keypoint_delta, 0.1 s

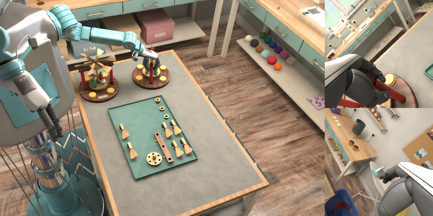R -266 593 500, 0 100 0, 71 0 -71, 96, tips 15 -12 123, 21 106 124, 4 106 125. L -13 1081 1307, 3 100 -1, -93 2 -35, 19, tips 15 -30 124, 24 -64 125, 7 -64 125. Base. Camera 1208, 3 73 68, 100 -4 0

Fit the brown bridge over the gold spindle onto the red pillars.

R500500500 L500500500496500498504500502t500502500i500497500m500498500 B500500500
